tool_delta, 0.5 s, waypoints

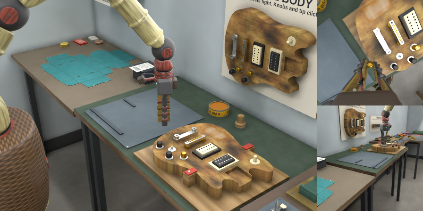R 5 757 1298, 0 100 1, 10 1 -99, 18. Base. Camera 1695, -1 47 88, 100 2 0

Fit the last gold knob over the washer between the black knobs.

R514616505499500508483 B500500500
